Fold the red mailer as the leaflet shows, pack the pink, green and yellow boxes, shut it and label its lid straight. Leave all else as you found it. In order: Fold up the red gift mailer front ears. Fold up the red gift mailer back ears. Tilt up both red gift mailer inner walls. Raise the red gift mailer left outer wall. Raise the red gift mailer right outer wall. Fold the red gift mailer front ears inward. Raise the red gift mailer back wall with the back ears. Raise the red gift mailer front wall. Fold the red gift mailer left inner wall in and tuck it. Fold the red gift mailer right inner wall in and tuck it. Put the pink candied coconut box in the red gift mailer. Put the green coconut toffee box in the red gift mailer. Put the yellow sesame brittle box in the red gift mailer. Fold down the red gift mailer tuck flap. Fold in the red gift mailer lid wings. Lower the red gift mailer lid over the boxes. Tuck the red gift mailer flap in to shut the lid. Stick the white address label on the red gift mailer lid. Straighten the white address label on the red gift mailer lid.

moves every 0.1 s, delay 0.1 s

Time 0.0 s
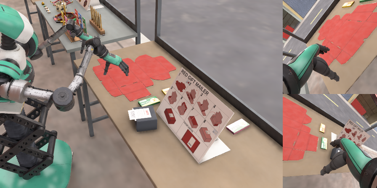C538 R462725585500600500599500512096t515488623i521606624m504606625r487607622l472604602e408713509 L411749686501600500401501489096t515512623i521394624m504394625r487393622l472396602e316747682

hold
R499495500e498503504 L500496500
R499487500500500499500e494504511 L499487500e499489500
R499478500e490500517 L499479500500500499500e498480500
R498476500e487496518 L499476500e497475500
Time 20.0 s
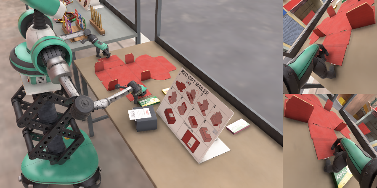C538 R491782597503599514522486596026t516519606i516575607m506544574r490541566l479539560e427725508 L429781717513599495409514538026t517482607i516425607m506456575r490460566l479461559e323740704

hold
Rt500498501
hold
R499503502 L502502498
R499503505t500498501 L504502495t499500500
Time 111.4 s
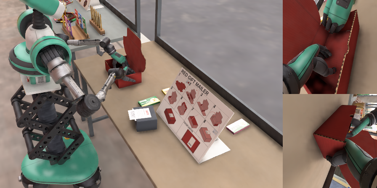C538 R484773634575562522463512592004t516539623i522558624m505557624r488557622l472558609e432734523 L462776666502600501407501536047t516484624i521423625m504422625r487421621l473420609e361739702

Lt502495501
Lt501495501
Rt502531484r500498499
Li500498500
R504503500t500525489i498489496m500494498 Lm500500499
R504508500502498499500t499520491i498492497m500495498
R505513499t498517493i499494498m500496499 Lt501496500
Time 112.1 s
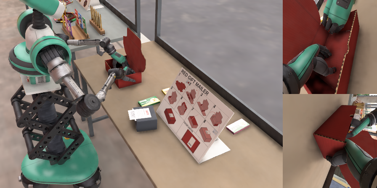C538 R484773634575562522463512592004t515538623i521557624m505557624r487556622l472558609e432734523 L462776666501600501407501536047t516484625i521422625m504422625r487421621l473420609e361739702

R505517498t498515494i500495498m500498499r501499499
R505520498t502514495i500497499r501498499 Lt501497500m500500501
R506521497t502513496m500499500
R506521497502496499500t503512496i500498500r500499500 Lt501498500i500501500
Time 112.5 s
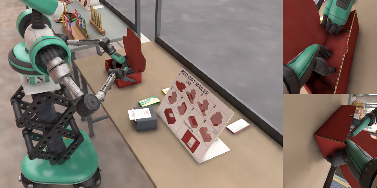C538 R483773634575562523463511592005t514536624i521557624m505556624r488555621l472558609e432734523 L461776666501600501407501536046t515483624i521421625m504422625r487421621l473420609e361739702

R506521497503495499500
R506521497504494499500t503512496i500499500
R507520496505493499500 Lt501499500i500502500
R508519496505493499500m499500500
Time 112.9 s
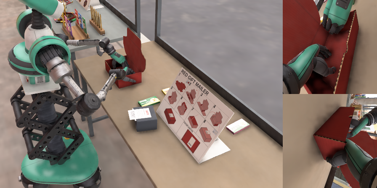C538 R483774635572564526460508591008t513534624i521557624m505556624r488554621l472558609e433733522 L461776666502600501407501536046t515483624i521421625m504422626r487421621l473420609e360739702

R508520495t503513496
Lt502500501i500503500m500501500
hold
R507520496 Li500503500
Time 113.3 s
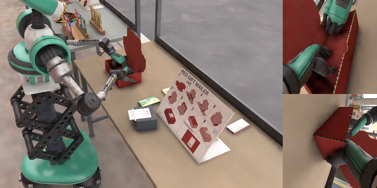C538 R483773635572564527460507591008t513534624i521557624m504556624r488555621l472558609e434732522 L461776666502600501407502536046t515482624i521421626m504422625r487421621l473420609e360739702

R506519497502495497500t504521493i500494498m501498499r500499499 Lt501501501
R506516497500497496500t505532486i499488495m501494497r500498499 Lm500501499
R505514498499499495500t506535483i499487494r500497499 Lt501501501
R505511500499501495500t506534483i499487494m500493497l500499500
